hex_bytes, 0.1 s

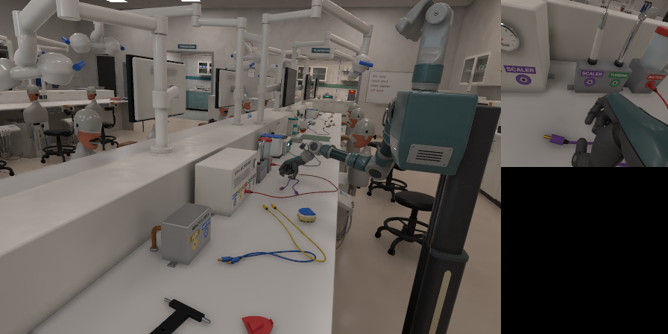R 212 473 1503, -29 91 -31, -73 0 68, 13, tips 17 27 106, 17 67 108, 7 43 75, -10 40 66, -21 39 59. Base. Camera 1385, 2 27 96, 100 -6 0

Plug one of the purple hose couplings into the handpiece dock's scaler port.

7EB7E381A80C8027E1DCE800800800800800800800800800800800800800800800800800800
